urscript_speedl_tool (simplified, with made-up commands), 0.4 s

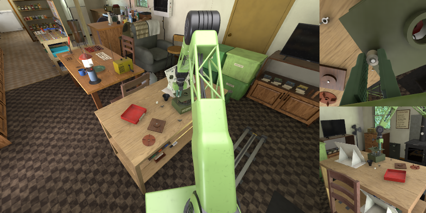R 168 727 914, 0 100 0, 97 0 22, 18. Base. Head -8 43. Camera 892, 0 68 73, 100 0 0

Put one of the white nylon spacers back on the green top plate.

speedl(in_tool([0.000, 0.000, 0.023, 0.00, 0.00, 0.00]), a=5)
rq_move(226)
set_base([0.000, 0.000, 0.000])
set_head([0.00, 0.00])
